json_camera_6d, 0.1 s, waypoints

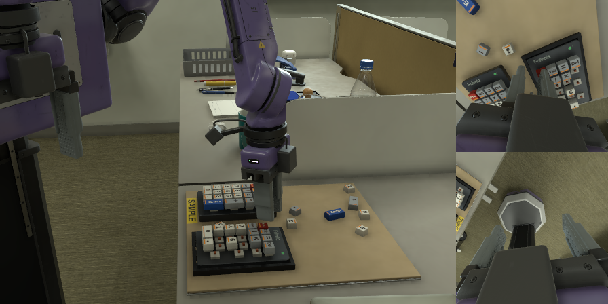R -204 10 464, 1 91 41, -57 34 -75, 94. L 71 96 778, 8 93 37, -47 36 -80, 24. Base. Camera 466, -1 -91 -40
{"right": {"position": [-0.204, 0.010, 0.464], "rotation": [0.823, 0.225, -0.522, -0.568, 0.337, -0.751], "gripper": 0.094}, "left": {"position": [0.071, 0.096, 0.778], "rotation": [0.878, 0.108, -0.467, -0.472, 0.363, -0.803], "gripper": 0.024}, "base": [0.000, 0.000, 0.000]}

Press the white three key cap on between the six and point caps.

{"right": {"position": [-0.204, 0.010, 0.464], "rotation": [0.823, 0.224, -0.522, -0.568, 0.337, -0.751], "gripper": 0.094}, "left": {"position": [0.126, 0.101, 0.813], "rotation": [0.991, -0.135, -0.013, 0.043, 0.405, -0.913], "gripper": 0.024}, "base": [0.001, 0.000, 0.000]}
